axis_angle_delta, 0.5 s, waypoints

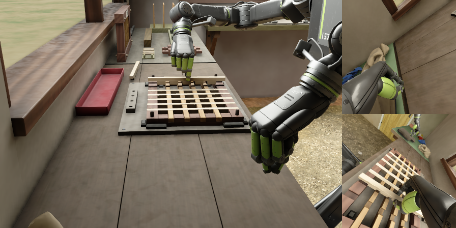R 412 -310 55, 0 0 -100, 18 98 0, 2, tips 15 35 124, 16 59 125, 7 45 62, -10 42 56, -22 42 51. L 444 357 85, -1 -1 -100, -100 -1 1, 0, tips 14 -38 123, 19 -49 125, 6 -44 68, -10 -41 60, -21 -40 55. Base. Camera 706 836 378, -19 -91 -36, -98 20 -1

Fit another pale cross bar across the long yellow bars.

right position: 0.0 0.0 -1.7; rotation: 0.58 -0.33 0.75 0.1; gripper: 0.0; thumb: 0.1 0.9 -0.3; index: 0.2 -0.9 -0.3; middle: 0.0 0.0 0.0; ring: 0.0 -0.1 0.0; little: 0.1 -0.1 0.0
left position: 0.0 0.0 0.0; thumb: 0.1 -0.3 0.0; index: 0.0 -0.2 0.0; middle: 0.0 0.0 0.0; ring: 0.0 0.0 0.0; little: 0.0 0.0 0.0
base: 0.0 0.0 0.0
